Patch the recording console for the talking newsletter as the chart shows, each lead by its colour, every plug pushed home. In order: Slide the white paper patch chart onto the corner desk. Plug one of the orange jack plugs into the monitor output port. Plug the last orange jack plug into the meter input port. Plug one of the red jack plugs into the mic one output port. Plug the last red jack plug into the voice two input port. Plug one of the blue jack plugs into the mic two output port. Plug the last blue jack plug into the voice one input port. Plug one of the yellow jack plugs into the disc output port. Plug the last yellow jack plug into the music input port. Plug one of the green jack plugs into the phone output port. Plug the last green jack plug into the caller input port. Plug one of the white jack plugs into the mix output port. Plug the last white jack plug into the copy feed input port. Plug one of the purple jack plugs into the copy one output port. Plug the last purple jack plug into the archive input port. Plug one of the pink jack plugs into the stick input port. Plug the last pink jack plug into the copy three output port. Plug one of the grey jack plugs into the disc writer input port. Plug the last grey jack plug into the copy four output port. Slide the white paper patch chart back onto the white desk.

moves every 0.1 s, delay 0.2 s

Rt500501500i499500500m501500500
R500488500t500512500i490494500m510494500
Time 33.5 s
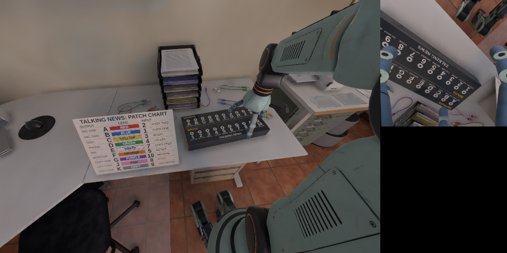C552 R559602340500600500406500466142t500418647i571541647m429541647e544507260

R500469500
R500457500t500511499i491495499m509495499
R500455500t500507499i491495499m509495499
R500467500t500506500i490495500m510495500
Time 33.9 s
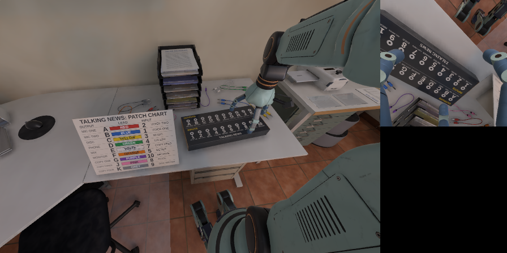C552 R559591340500600501406500466124t500430647i561535647m439535647e543506256

R500487500t500505500i490494500m510494500
Rt500506500i489494500m511494500
Rt500507500i490494500m510494500
Rt500508500i490494500m510494500
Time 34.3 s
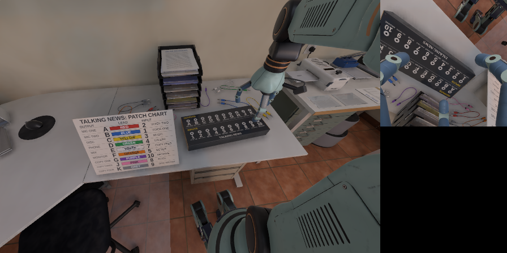C552 R559582340500600501406500466102t500437647i549529647m451529647e542506254

Rt500508500i490494500m510494500
Rt500508500i490494500m510494500
Rt500509500i490494500m510494500 B501502499
Rt500510500i490494500m510494500 B502506498
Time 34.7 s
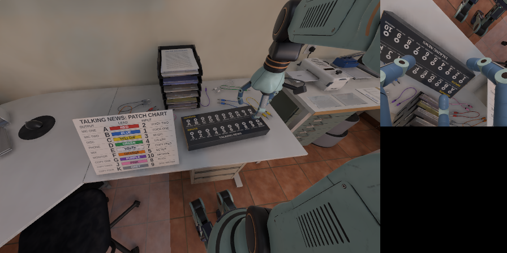C552 R559582340500600500406500466077t500447646i538522647m462522647e542506254

Rt500512500i490494500m510494500 B503510496
Rt500512500i489494500m511494500 B504514494
Rt500512500i489494500m511494500 B505518493
Rt500512500i491495500m509495500 B506522492
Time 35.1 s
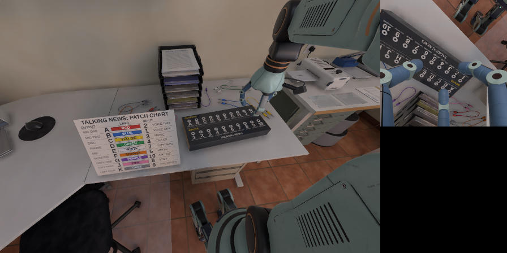C552 R559583340500600500406500466051t500460647i526515647m474515647e542506255

Rt500512500i495497500m505497500 B507524490
Rt500512500i497498500m503498500 B508527489
Rt500504498i493496497m507496497 B508530488
Rt500513494i480489489m520489489 B509532487
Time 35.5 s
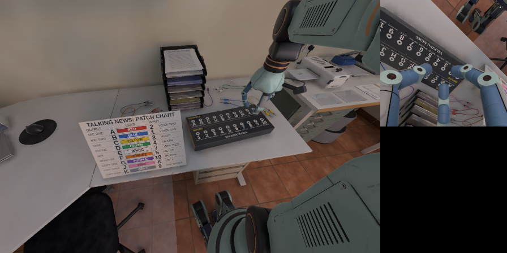C552 R559582340500600500406500466028t500475647i518510647m482510647e542506255

Rt500504499i494497498m506497498 B510534486
Rt500514495i487492492m513492492 B510536486
R500500500t500497503i510506505m490506505 B511537486
Rt500496503 B511537485
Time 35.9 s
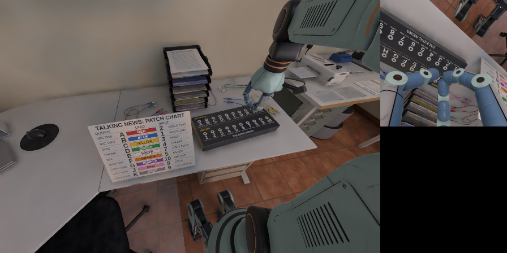C552 R559583340500600500406500466005t500484644i507504642m493504642e542506254

Ri510507505m490507505 B511537485
B511537485
B511536486
B510536486
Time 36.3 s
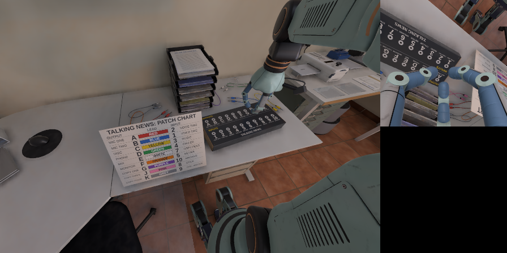C552 R559582339500600500406500466021t500481646i516509646m484509646e543506254

B510535486
B509532487
B509530488
B508528488
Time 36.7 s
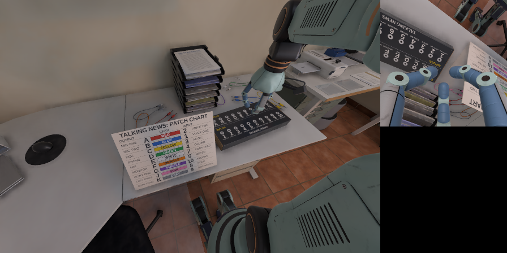C552 R559582339500600501406500466023t500480647i516510646m484510646e543506254

B507526489
B506522491
B506519493
B505515494
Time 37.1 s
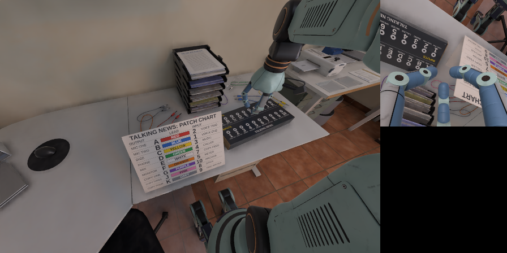C552 R559582339500600501406500466023t500480647i516510646m484510646e543506255

B503511496
B502507497
B501504499
hold
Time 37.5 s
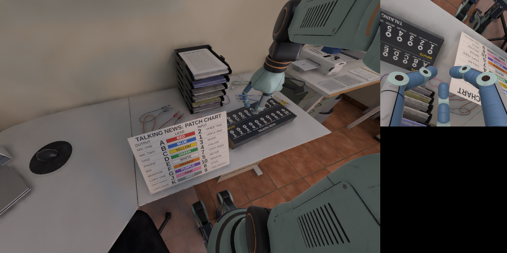C552 R559582339500600501406500466023t500480647i516510646m484510646e543506255

hold
hold
R487492502t500492500i508504500m492504500
R472485503500498500500t500486500i513507500m487507500
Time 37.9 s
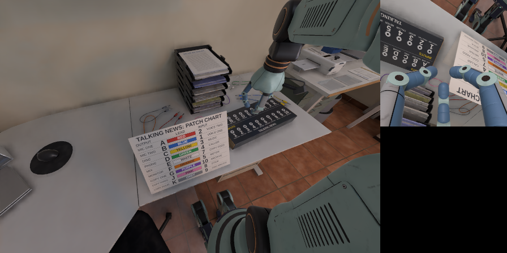C552 R559582339500600500406500466023t500480647i516510646m484510646e542506254

R455486505499490500500t500487500i512507500m488507500
R442491507499482500500
R436495508501477501500
R433497507503473502500
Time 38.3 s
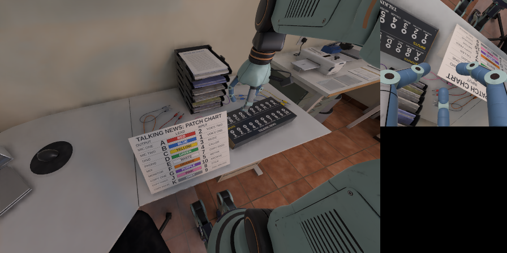C552 R541577342501600500412501453050t500467647i528516646m472516646e544506255

R433498504505470503500
R434498500506469503500
R435500494507468503500
R434501488508467503500
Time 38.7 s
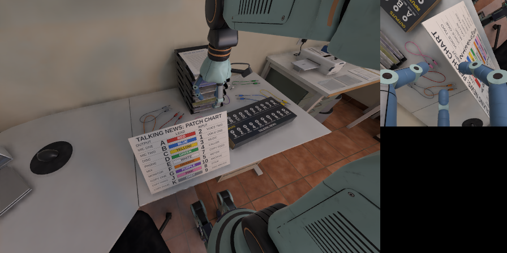C552 R511576344498600506440504420052t500466647i530517646m470517646e545507259

R435501481505467502500
R438502476500467500500
R440504471497468497500
R442507467495470495500
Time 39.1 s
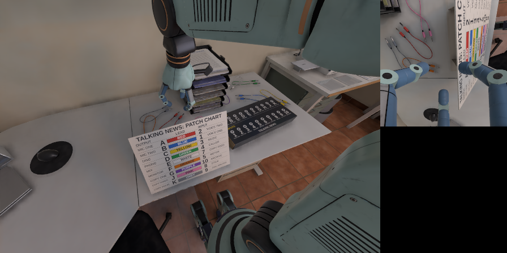C552 R483576336493599510485509402052t500466647i530517646m470517646e543507263

R446516466494473495500
R451525469494477495500
R468532480496484497500
R484534490498491500500
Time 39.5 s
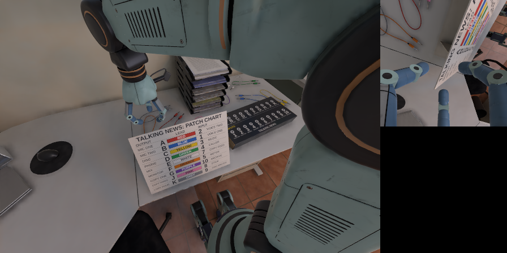C552 R459582322500600502525502403052t500466647i530517646m470517646e531511271

R496521497499496501500
R500508499
R500501500
hold
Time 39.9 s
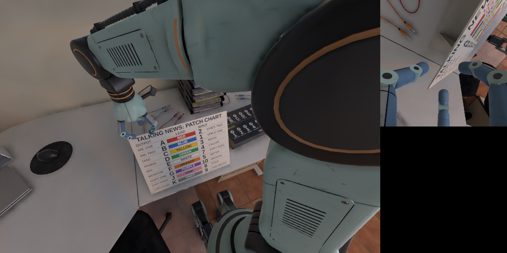C552 R455592319500600500534500406052t500466647i530517646m470517646e527513273

R500501500
R500506500
R500511500
R500515500
R500517500
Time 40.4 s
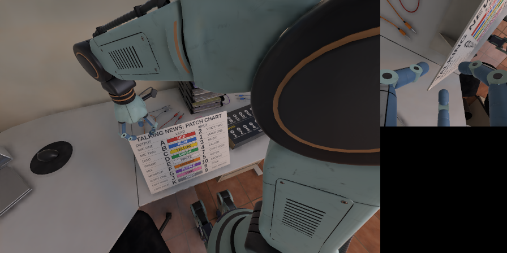C552 R455594319500600500534500406052t500466647i530517646m470517646e527513273

R500516500
R501514500
R500508500
hold
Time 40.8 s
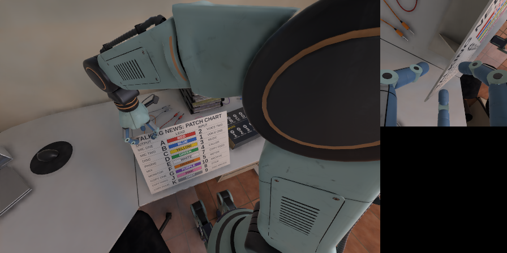C552 R455601319500600500534500406052t500466647i530517646m470517646e526514274

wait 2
Rt500505500i496498500m504498500
hold
Rt500505500i496498500m504498500
Rt500505500i496498500m504498500
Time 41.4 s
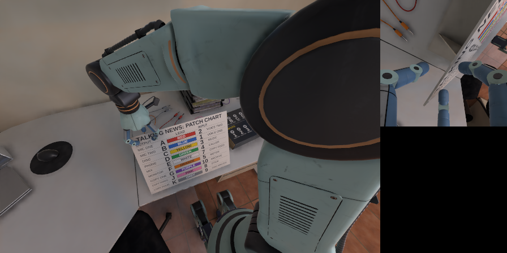C552 R455602319500600500534500406049t500468647i528516646m472516646e525514274

Rt500505500i496498500m504498500
Rt500505500i496498500m504498500
Rt500505500i496498500m504498500
Rt500505500i496498500m504497500
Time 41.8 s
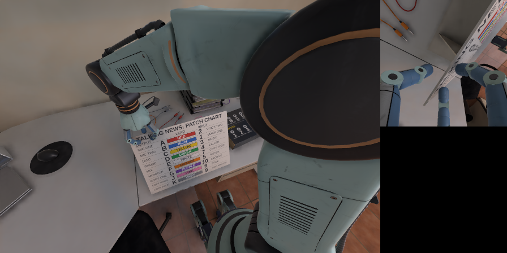C552 R455602319500600500534500406037t500475647i524514646m476514646e525514274

Rt500505500i496497500m504497500
Rt500505500i496497500m504497500
Rt500505500i496497500m504497500
Rt500505500i496497500m504497500
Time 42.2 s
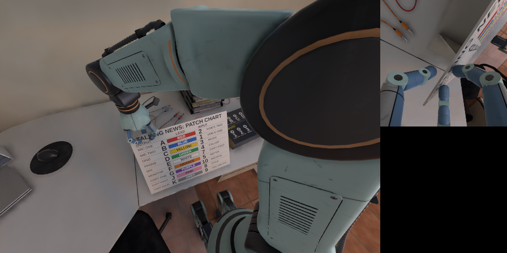C552 R455601319500600500534500406027t500481647i519511647m480512647e525514274

Rt500505500i496497500m504497500
Rt500505500i496497500m505497500
Rt500505500i495497500m505497500
Rt500500499i495497500m505497500
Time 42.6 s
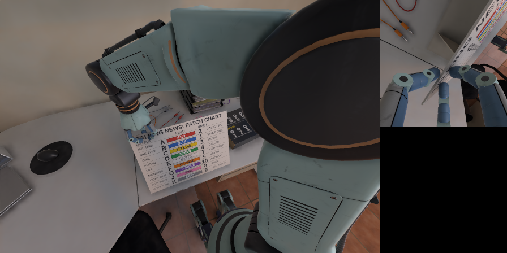C552 R455601319500600500534500406017t500487647i515509647m485509647e525514274

Rt500499499i494496499m506496499
Ri494495499m506495499
Ri494495499m506495499
Ri495496499m505496499
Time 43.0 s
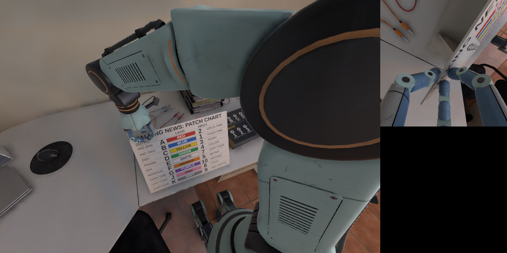C552 R455601319500600500534500406011t500486647i511507647m490507647e525514274

Rt500501500i495496499m505496499
Rt500505498i495496497m504496497
Rt500508496i492494494m508494494
Rt500511495i489492492m511492492
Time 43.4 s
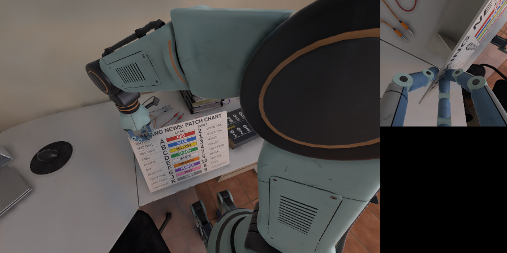C552 R455601319500600500534500406004t500485647i506505646m494505646e525514274

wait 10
R497500498
R491500493501499500500
R486500488
R484500485500498501500
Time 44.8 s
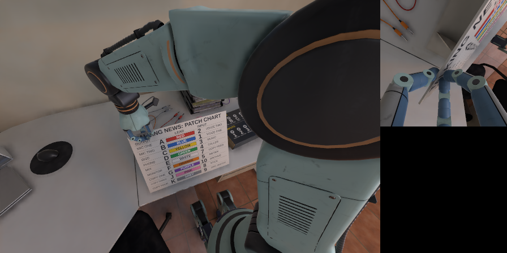C552 R453601317500600500534500406004t500485647i506505646m494505646e524514274

R483500483500498501500
R480500482500498500500
R479500481500497500500
R477500480
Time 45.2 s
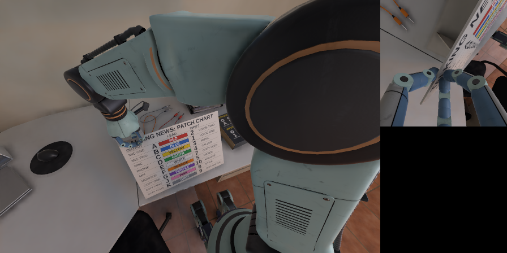C552 R445601310500600499537499407004t500485647i506504646m495505646e520515273

R476501478501498501500
R475500477501497501500
R474500476500497500500
R473500476500497500500
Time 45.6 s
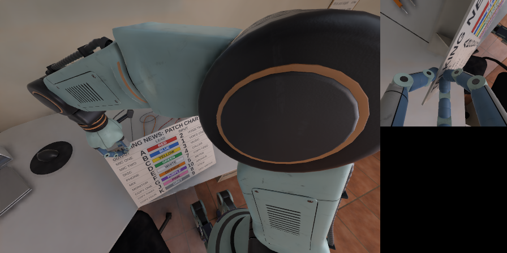C552 R435601301500600500541500409004t500485647i507504646m496505646e514517272

R473501475500497501500
R473501475500497501500
R472500475500497501500
R472501475500497501500
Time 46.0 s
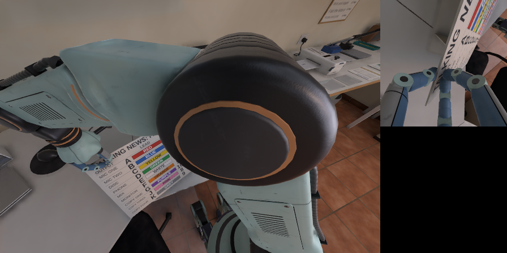C552 R423601290501600500545500411004t500485647i507503646m496505646e506521270

R473501475500497501500
R473500475500497501500
R472500475500497501500
R473500476500497501500
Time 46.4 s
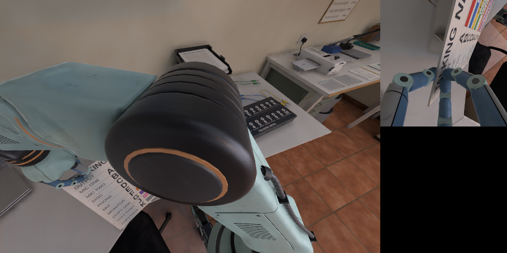C552 R411601279500600500549500413004t500485647i508502646m497505645e496526267

R475500477500497501500
R475500478500498501500
R476500479500498501500
R478501480500498501500
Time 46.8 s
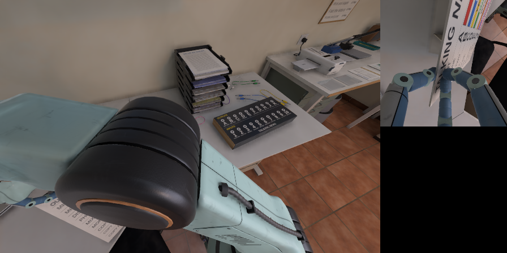C552 R400601268500600500553499415004t500485647i508502647m497505645e486533263

R480500482500498501500
R481500483501498501500
R483501484501498501500
R485501486500498500500
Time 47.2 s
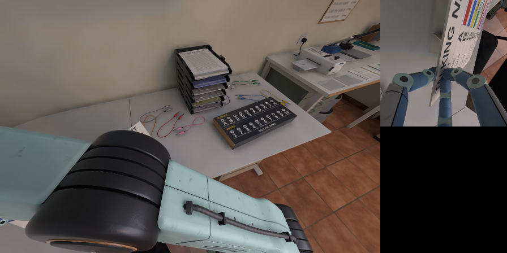C552 R391601260500600500556500417004t500485647i508502647m497505645e478541258

R489500491
R494500496500500501500
hold
hold
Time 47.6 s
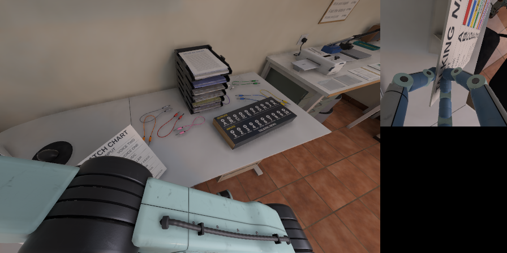C552 R386601256501600500558499418004t500485647i508502647m497505645e473547255

Rt500508496i491497495m505494496
Rt500503499i497499499m502498499
Rt500499500i501501500m499501500
Rt500497500i503502500m497502500
Rt500495500i504503500m495502500
Rt500483499i515510500m482508501
Rt500486499i515511500m480508501
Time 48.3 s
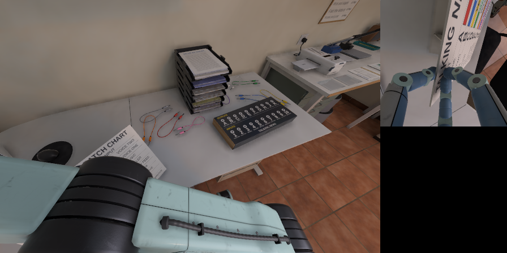C552 R386602256500600500558500418008t500483647i510503647m496507645e473547255

Rt500492499m483507501
hold
hold
Ri501501500
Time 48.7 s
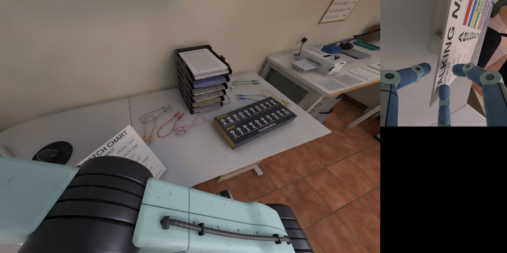C552 R386601256500600500557500418041t500469646i524513647m477514646e473547255

Rm499500500
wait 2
R500499500
R500494500
R500489500
R500485500
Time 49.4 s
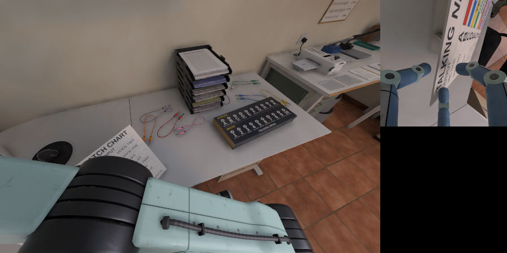C552 R386600256500600500557500418044t500470646i526515647m474515646e473547255

R500484500
R500484500
R500486500
R500492500
